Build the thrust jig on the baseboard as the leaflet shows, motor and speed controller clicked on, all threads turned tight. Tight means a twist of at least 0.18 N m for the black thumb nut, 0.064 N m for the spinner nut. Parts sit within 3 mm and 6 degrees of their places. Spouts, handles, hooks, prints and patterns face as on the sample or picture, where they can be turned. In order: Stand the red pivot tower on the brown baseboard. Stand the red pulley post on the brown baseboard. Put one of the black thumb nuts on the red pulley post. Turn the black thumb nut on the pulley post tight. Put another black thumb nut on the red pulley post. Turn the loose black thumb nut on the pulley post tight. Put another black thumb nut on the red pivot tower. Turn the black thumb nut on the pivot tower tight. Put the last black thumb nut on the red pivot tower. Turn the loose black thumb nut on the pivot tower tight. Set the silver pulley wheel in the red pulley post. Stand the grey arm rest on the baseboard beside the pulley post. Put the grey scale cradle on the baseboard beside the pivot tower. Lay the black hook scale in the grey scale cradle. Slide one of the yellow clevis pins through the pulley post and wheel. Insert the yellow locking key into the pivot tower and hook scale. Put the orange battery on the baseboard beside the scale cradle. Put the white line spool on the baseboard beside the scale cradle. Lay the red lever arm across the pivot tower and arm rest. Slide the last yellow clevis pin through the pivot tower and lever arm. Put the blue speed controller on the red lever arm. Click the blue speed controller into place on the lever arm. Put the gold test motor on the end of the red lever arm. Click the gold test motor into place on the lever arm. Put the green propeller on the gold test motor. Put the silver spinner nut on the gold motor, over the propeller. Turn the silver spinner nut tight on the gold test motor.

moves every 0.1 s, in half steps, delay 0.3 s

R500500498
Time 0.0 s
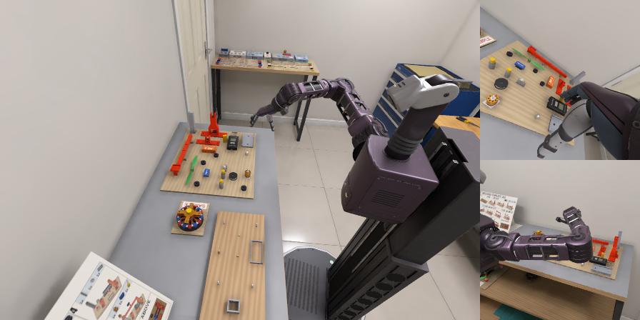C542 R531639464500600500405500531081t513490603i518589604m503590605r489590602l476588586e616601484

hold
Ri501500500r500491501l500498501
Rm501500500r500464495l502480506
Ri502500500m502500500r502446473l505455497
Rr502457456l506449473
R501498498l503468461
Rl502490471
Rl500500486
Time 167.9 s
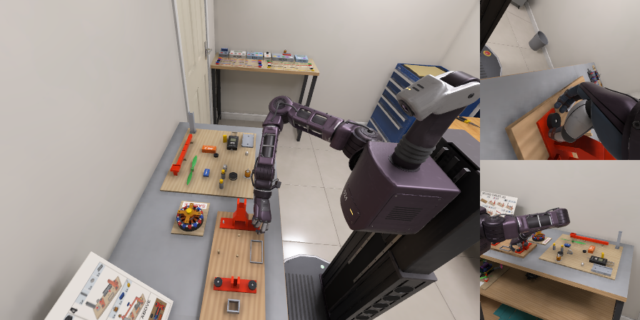C542 R525681363470595492527500404033t507513604i520559606m505559605r492534555l482533550e546606443

R457500494t499499500
R447500486m499495499
R462502479m499492498
R487504466i498496499m499493498
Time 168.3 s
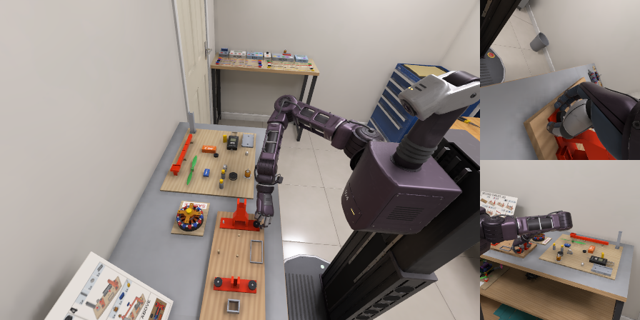C542 R527681369471595491527500404028t514521605i520559606m506564606r492534555l482533550e551607448

R516504467i499494499m500499500e478488477
R529500483i500498499
R531498499i500501500
R534498504t502503500i500501500m500501500
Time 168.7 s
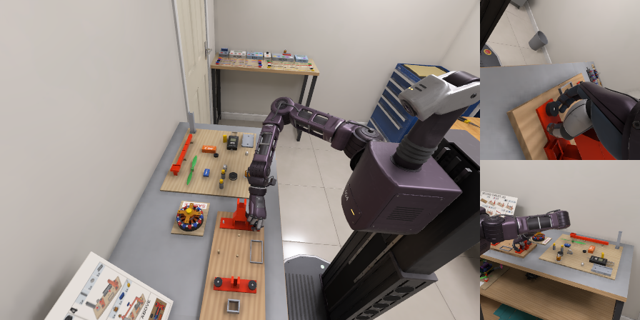C542 R520681364471595491527500404027t513519605i520560605m505558605r492534555l482533550e547607444

R522498505t503505500
R496498509t504507499
R480500511501496498500t502507499e503500503
R483500506503486495500t501505499e500510500
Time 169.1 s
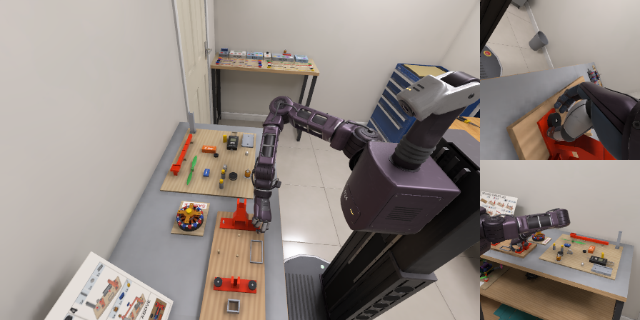C542 R525681363470595492527500404033t510514605i520559605m505559605r492534555l482533550e546606444

R494500501504476491500t499500500
R498500499504472491500
R500500498504472491500t499498500
R500500498504472491500
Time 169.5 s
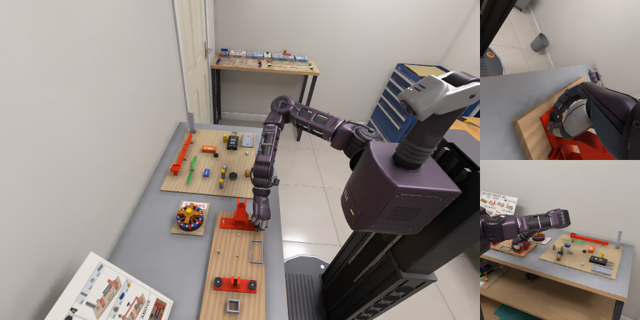C542 R524681365472596491530500405026t514521604i520560605m505559605r492534555l482533550e547607444

R500500498504478493500
hold
hold
R501498498500500500500
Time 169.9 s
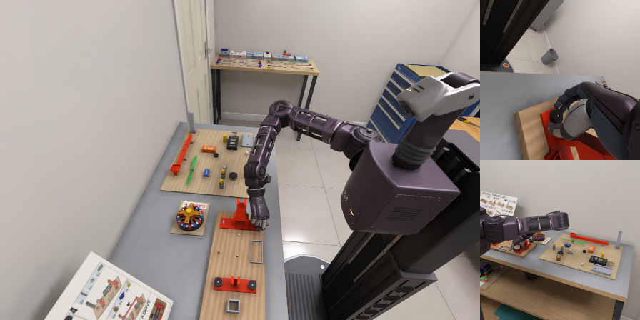C542 R523681365480597489548500412027t513520604i520559605m505559605r492534555l482533550e546610442

hold
hold
R502500500
hold
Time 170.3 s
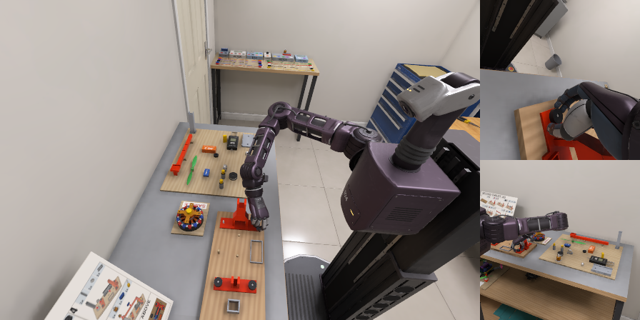C542 R523681365482598489553500415028t513519604i520559605m505559605r492534555l482533550e545611441

hold
Rt500504500i500496500m500495500
R502500500
Rt500504500i500496500m500495500
R500500500500502500500t500503500i500495500m500500499
R500500500500516500500t500504499i500498499m500497498
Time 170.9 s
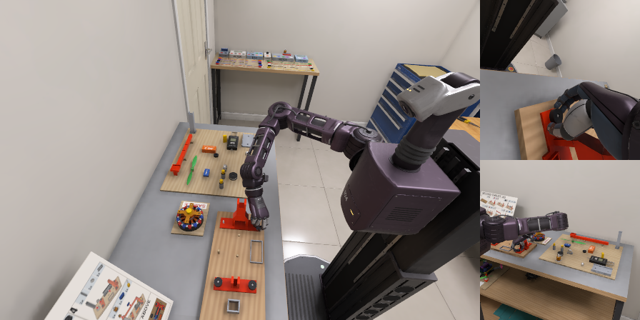C542 R523681365482598489552500415024t513521604i520558605m505557605r492534555l482533550e545611442

R501500498500532500500t501513496i499494498m500492497r500500498l500501499e506480509
R501498498500540500500t502520493i498490497m500488496l501500498
R501498498500544500500t503518494r500500497l501500498
R500500498500544500500t504516495i499492498m499490496l501500498e504482507
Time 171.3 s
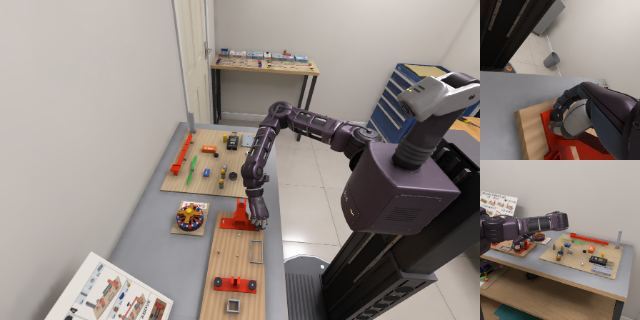C542 R523681365482598490547500412021t512523604i520556605m505557605r492534555l482533550e545611442

R500500498500544500500t506518494i498491497m499488495r500500498l501500498e507492511
R500500498500544500500t507521492i498491497m499487495r500500498l500500498
R497498497500544502500t507522492i498491497m499486495r500500498l500500498
R495498497500544502500m499485494r500500498l500500498
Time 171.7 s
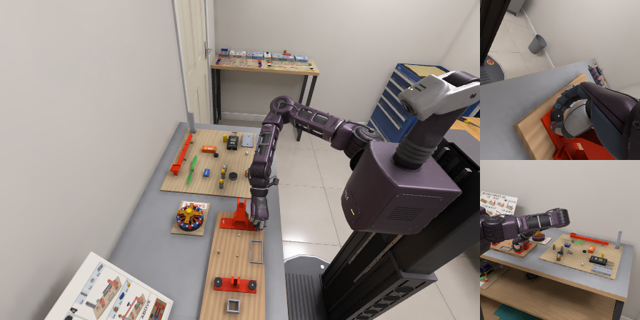C542 R524681365480598496520500402019t510524604i520554605m506557605r492534552l483533547e546606443

R495500497500546502500r500500498
R494500500500546502500
R494498500500544500500
R494498500500530500500t510522491r500501499l500501499
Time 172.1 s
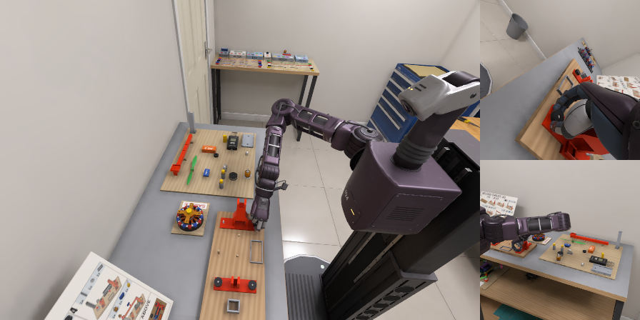C542 R524681365480598501491500400018t510524604i520553604m506557605r492534550l482533545e549610446

hold
hold
hold
R494500501502502501500t505521492r500501499l500501499
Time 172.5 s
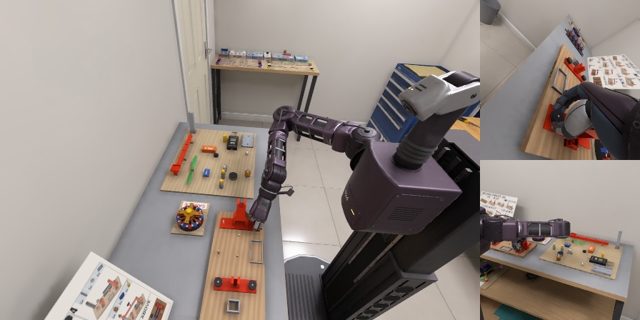C542 R524681365481598506468499405018t509524604i521553604m506557605r492534548l482534544e551618447

hold
hold
hold
Rt502511497i499496499m499492497
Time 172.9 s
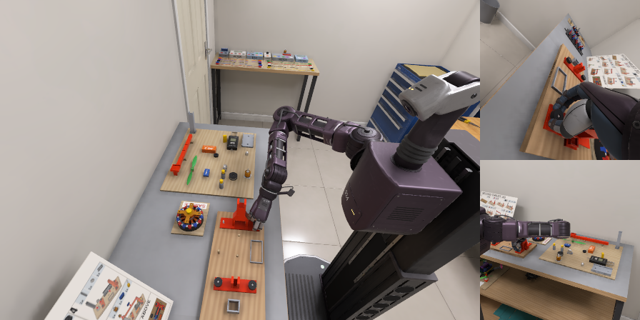C542 R524681365481598506468500405017t515526603i521553604m506557605r492535548l482535543e552618447

Rt500499500i500499500m500499500
Rt500498500i500502500m500502500
Rt500496500i500504500m500504500
Rt500493500i500507500m500506499r500500501l500500501
Rt499493500i499507500r500498503l501498502
Rt499495501i498507501m499502500r500499505l500498504
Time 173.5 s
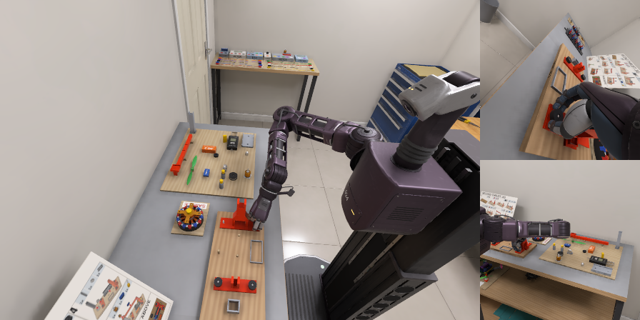C542 R524681365481598506467500405021t514523604i522555605m506559606r492535547l482535543e551618447

Ri499502500l500499503
Rm499499500r500500502l500500502
Rt499500500i500499500r500500502l500501503
Rl500500504
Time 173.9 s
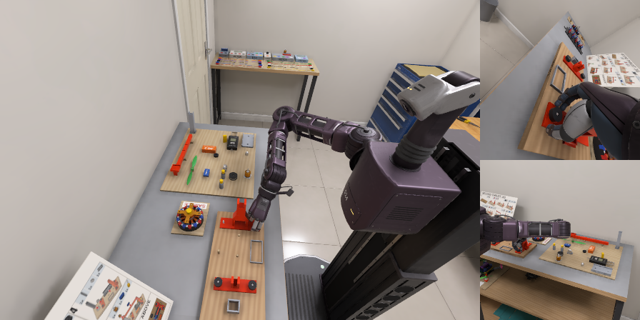C542 R523681366480598507467500406035t513516604i520564605m506564605r492534551l482533546e551618447

Rr500500502
Rr500500502l500500503
Ri500499500m500499500
Rt500505500i500498500m500498500l501500500
Rt501510498i499495499m500496499r500500498l500500498
Rt501513498i499494499m500495499l500500498
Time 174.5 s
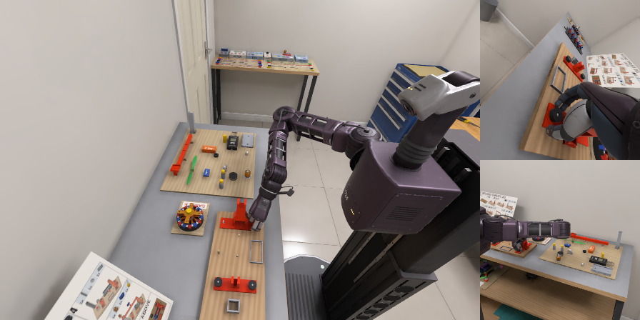C542 R524681365480598507467500406034t513516604i520563605m505563605r492534555l482533550e552619447

R500500498500498500500t501511498i500494499m500494499r500500497l500500498
R500500498500486502500t499495501i501501501m500501501r500500502l500500501
R501500498501474504500t499493501r500500502l500500502
R502500500501466504500t499493501i500502501
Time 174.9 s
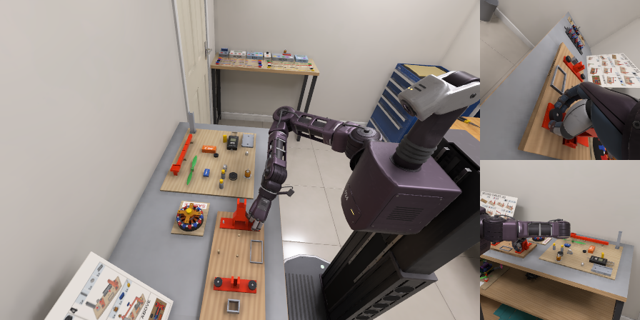C542 R523681365480598507467500406022t513524603i519558605m505558604r492534553l482533549e551619447

R504500499501464504500t499497500i500501500
R504500499501464506500t499500500
R504502499501464506500t500501500
R502502500501464506500
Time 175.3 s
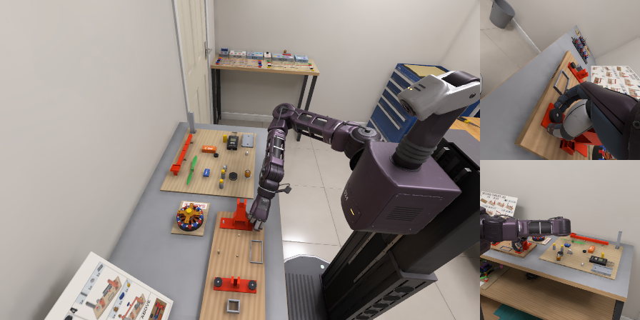C542 R523681365477597503484500401029t513518605i520560606m505560605r492534555l482533550e551615447

R502500500500464506500
R502500501500464506500
R500500498500468506500i500499500e495488495
R492500484499478504500
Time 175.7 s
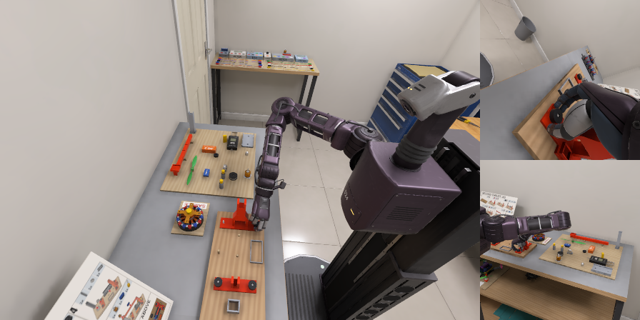C542 R524681365473596497509500400029t512519605i520560605m505560605r492534555l482533550e548608446

R489500472
R499500480
R517500494i500501500
R530500503t500505499
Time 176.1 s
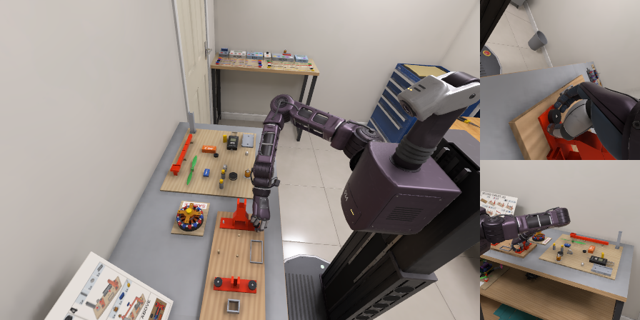C542 R523681364470595491527499404028t512518605i520559605m505560605r492534555l482533550e546604443

R535498508t502506499
R527498524t504508499e528508530
R510498541t504508499e541512541
R485500531t501503500e524512523
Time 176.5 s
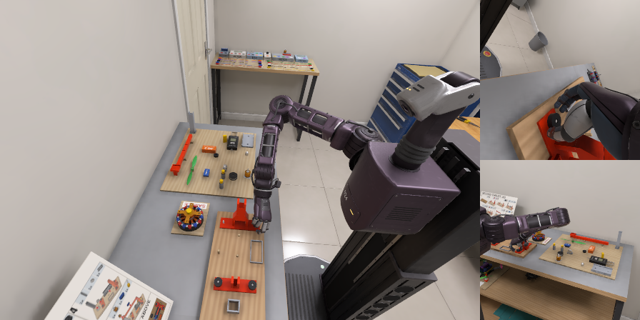C542 R525681363470595491527499404034t509513605i520560605m505560605r492534555l482533550e546605443

R467500506t500499500
R452500489m500496499
R451502484m499492499
R472502472m499491499
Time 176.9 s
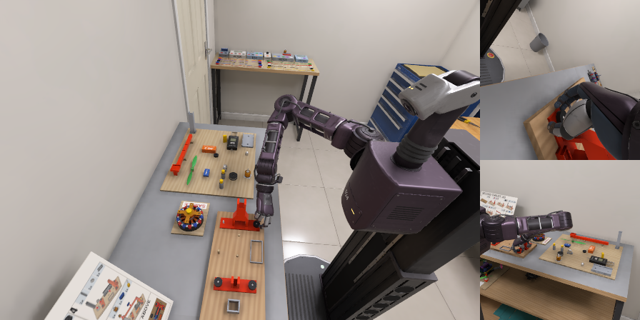C542 R526681369471595491528499404029t513521604i520560605m506565606r492534555l482533550e551607448

R505502462i498493499
R526500471i499495500m500500499
R532500490i500499500m500502500
R536498503t501502500i500501500
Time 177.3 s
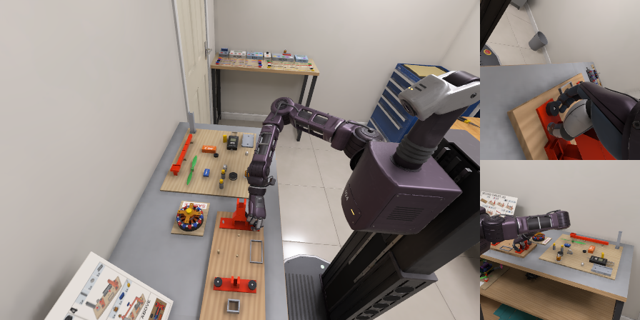C542 R520681365471595491528499404027t513520604i520560605m505558605r492534555l482533550e547608445

R537498509t504505500e514496515
R527498524t505507500e525498527
R508500539t504508500e535504534
R483500531t501502500e521506519
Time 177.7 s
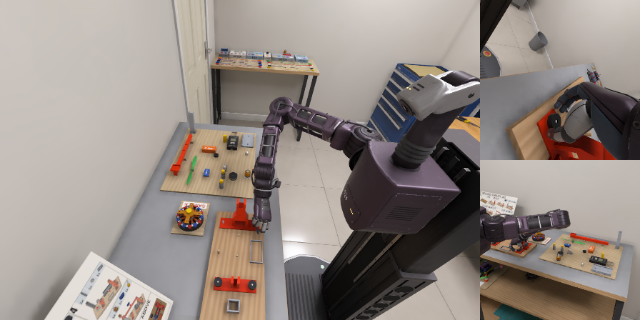C542 R525681363470595491527499404033t509513604i520559605m505559605r492534555l482533550e547607444

R467500506t499499500e497504497
R454500489
R451502484m499493499
R472502472m499491498
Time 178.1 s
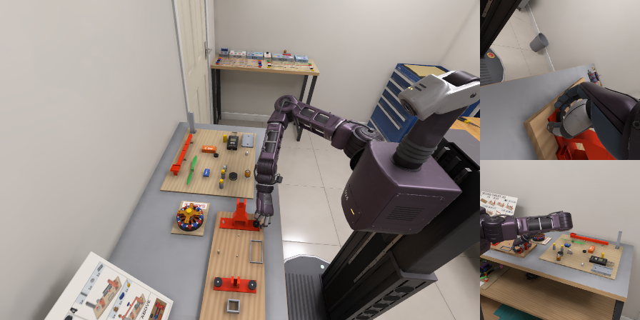C542 R526681369471595491528499404029t514521604i520560605m506564606r492534555l482533550e552607449

R503502464i498494500
R526500473i499495500m500499500
R531498490m500502500
R532498502i501500500e508496508
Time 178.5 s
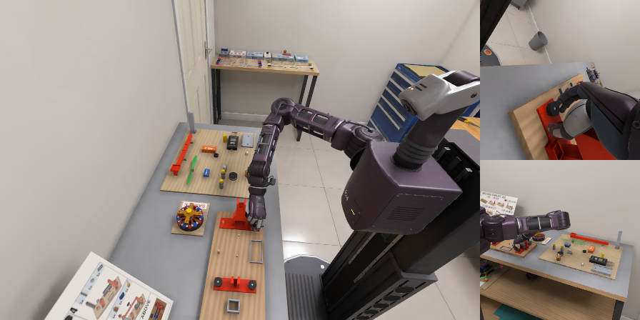C542 R520681365471595491528499404028t513519604i520561605m505558605r492534555l482533550e548608445

R530500505t503505500i500501500e508494508
R510500508t504507500e506492507
R486498512502498500500t503507499i500501500
R480500509503490497500t502506499
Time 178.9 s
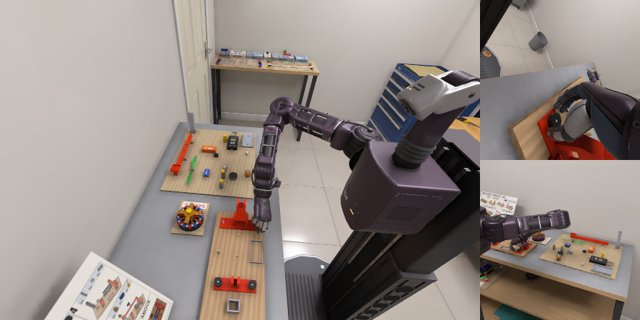C542 R525681364470595491527499404032t510514605i520558605m505560605r492534555l482533550e547607444

R488500503502480493500t501502500
R498500499504474491500t499499500
R500500498504474491500t499498500
R500500498504472491500t499498500
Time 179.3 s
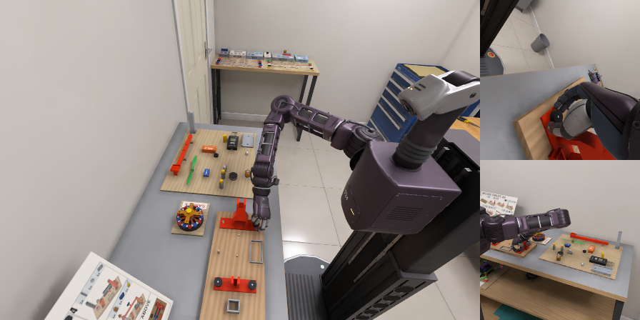C542 R524681366472596491531500405026t514521604i520560605m505560605r492534555l482533550e547606444

R498500499504474491500
R500498498503482495500
hold
hold
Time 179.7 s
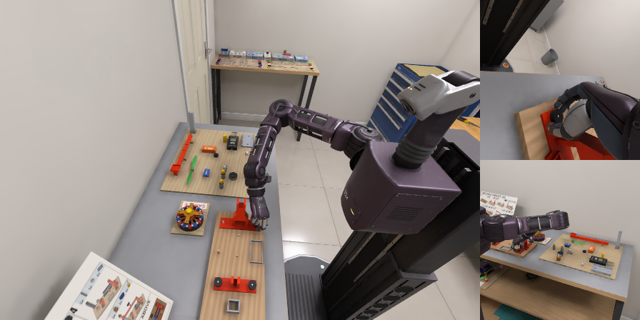C542 R524681366480597489548500412028t513520604i520560605m505560605r492534555l482533550e546609443

hold
hold
R500500498502502500500t500505500i500495500m500491501
hold
R500498498i500494500m500495500
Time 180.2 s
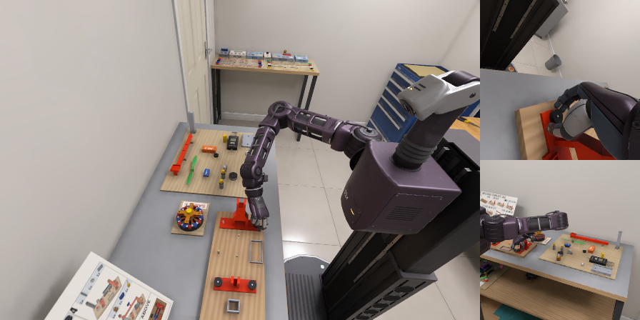C542 R523681365482598488553500415028t513519604i520560605m505560605r492534555l482533550e545610441

R500498498500502500500t500499500m500502499
R500500498500516500500t500509498i499496499m500493497l500500499
R500500498500532500500t501518494i499492497m499488495r499500498l500500498e503478505
R501498498500542500500t501518494
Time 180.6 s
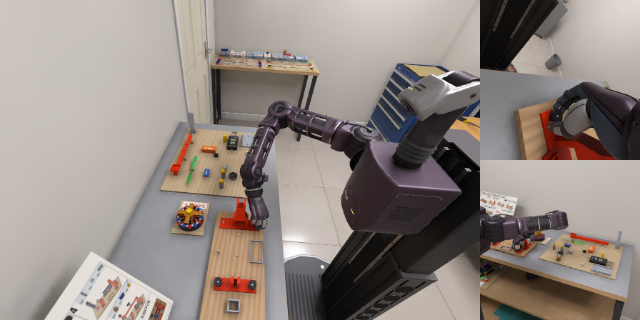C542 R523681365482598489552500415021t513522605i520555606m505556606r492534555l482533550e544610441

R500498498500544500500t503519494i498490497m499488496r500500497l501500498e504474507
R500498498500544500500t504521493i498490497m500486495l501500498e509490510
R499500496500544500500t506524491i497489496m500485494r500500498
R499500496500546500500r500500498l500500498
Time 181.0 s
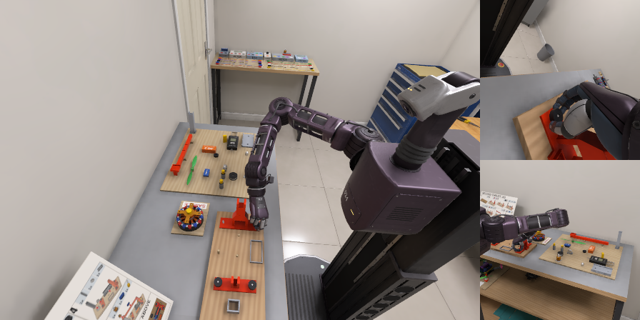C542 R523681365481598493534500406018t511524604i521554605m505555605r491534553l482533549e545607442

R500498498500546500500t509524491r500500498l500500498
R498498499500546502500r500500498e527556524
R496500499502546501500
R494500500500546502500t509524490i499492497m498484493r500501498l500500498
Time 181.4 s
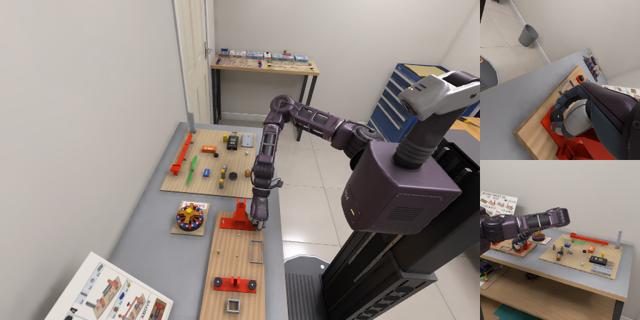C542 R524681365480598499505500400018t509524604i520553605m507556606r492534551l482533546e546605443

R494498500500542502500
R496498499500530502500t511524490i498491497l500501499
hold
Rt512524491r499501499l500501499
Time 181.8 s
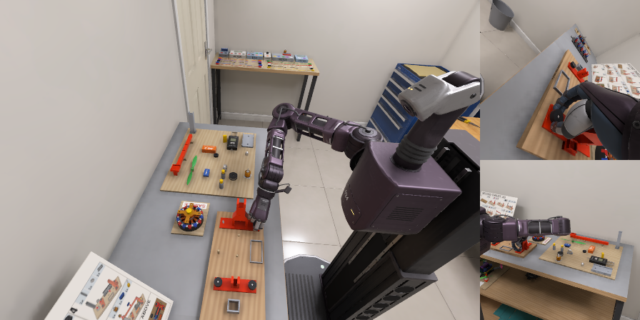C542 R524681365481598505476500403018t509524604i520553604m507556606r492534549l482533544e550615447

hold
Rt513525490m498484493l500501499
Rt507513497i499495499m499491497
Rt499500500i500499500m500499500r501500501l500500501
Rt500498500i500502500m500502500
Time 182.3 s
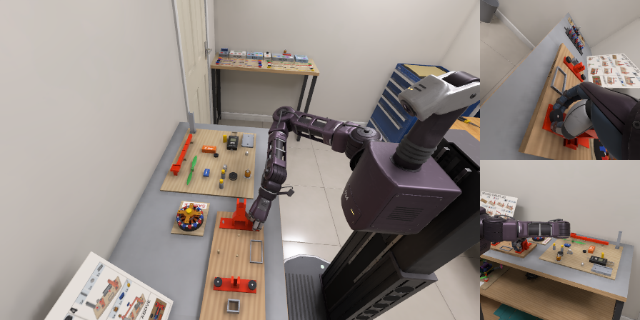C542 R524681365481598506467500405018t509524604i521553604m507556606r491535547l482534543e551619447

Rt500496500i500504500m500504500
Rt502492500i500509500m500508499r500500502l501499502
Rt503494500i499509500m499506499r499500503
Ri499506500m499503499r499499503l500499502
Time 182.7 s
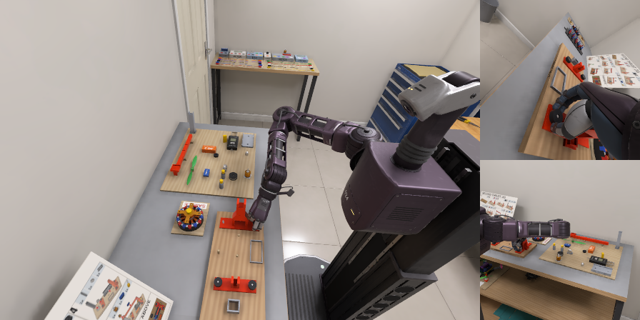C542 R524681365481598507467500406021t508522604i521554605m507557606r492535548l482535543e551619447

Rt502499501i499501501m499500500l500498503
Rt502500500r500500502
Rr500500502l501499502
hold
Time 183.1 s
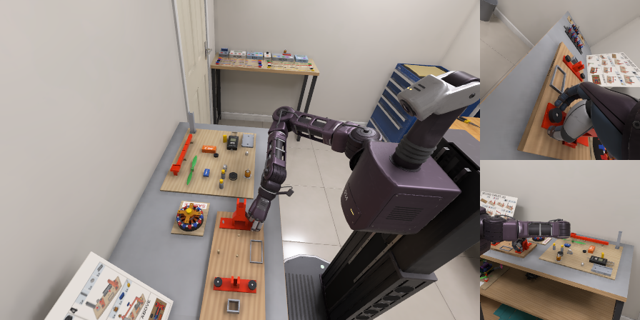C542 R523681365481598507467500406035t511516604i521564605m506564605r492535551l482534546e551619447

Rr500500502l500500501
hold
R500498500r500500502
R500484502l500501501
R502468510500498498500
R508462533499496496500
R513468561499494496500
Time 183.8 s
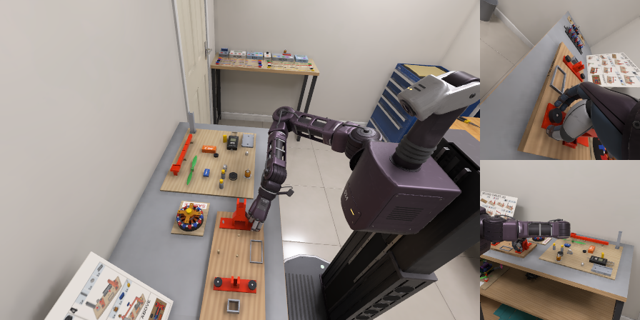C542 R523681365480598507467500406035t513516604i520563606m506563605r492534554l482532549e551619447

R515474585497496495500
R514480596497500495500
R503490600498508492500
R490502599498516492500
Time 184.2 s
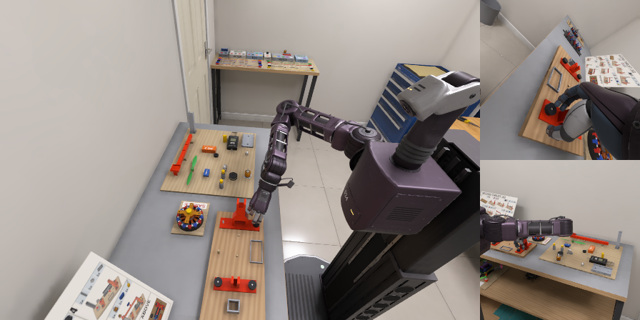C542 R524675371482598506469500405035t513516604i520563606m506563605r492534555l482533550e556612452

R471512598498524492500
R459518593499528494500
R450520587501528496500e518496508
R450518579501526496500
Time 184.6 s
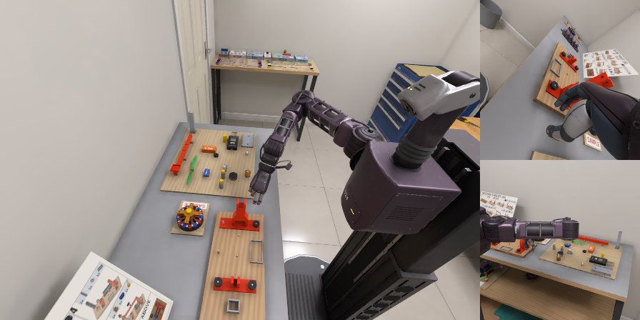C542 R525673391487599504465499406035t513516604i520563606m506563605r492534555l482533550e573607463

R458512564501518498500
R471506549502510500500
R484502527500504500500
R494500510500502500500
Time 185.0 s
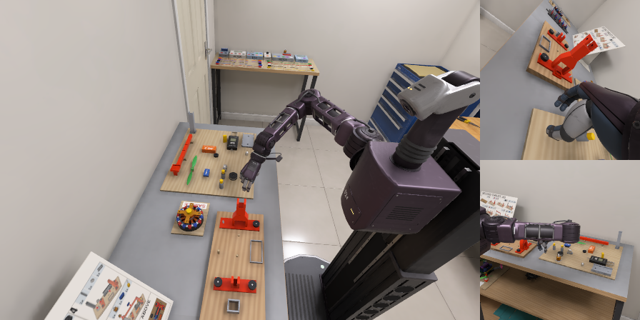C542 R516676409491599505448500414035t513516604i520563606m506563605r492534555l482533550e579607465

hold
hold
hold
hold
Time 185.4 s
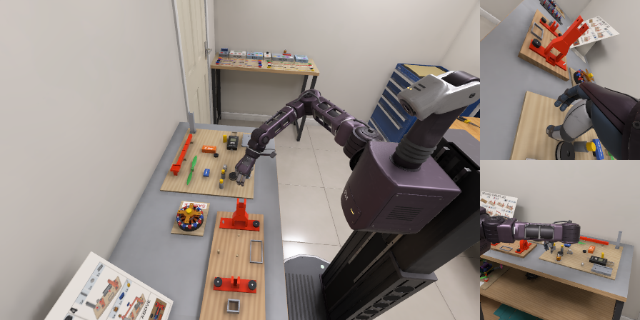C542 R512677416492600505444500417035t513516604i520563606m506563605r492534555l482533550e579607465

B500497504
B498487514
R501500498 B497473528
B496461541
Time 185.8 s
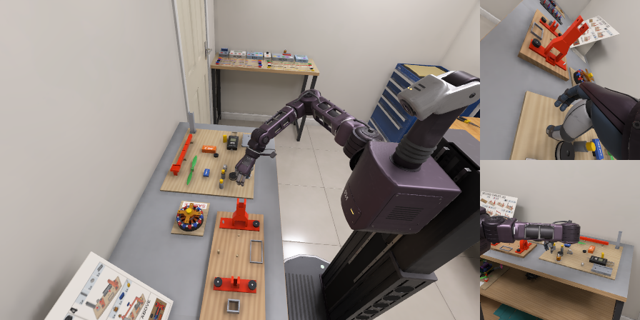C542 R512677416492600506444500417035t513516604i520563606m506563605r492534555l482533550e579607465

B496453551
B495449555
B496451553
B496457547
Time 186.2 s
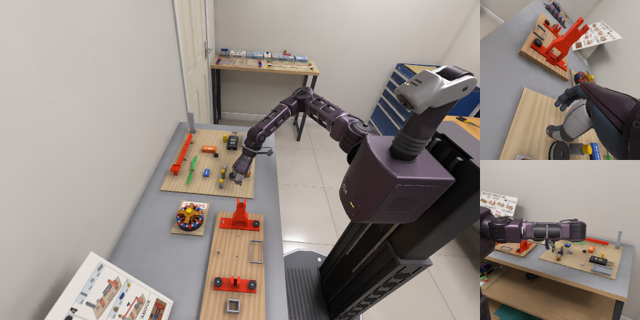C542 R509677417491599505452500412035t513516604i520563606m506563605r492534555l482533550e573607471

B497467536
B498480522
hold
hold
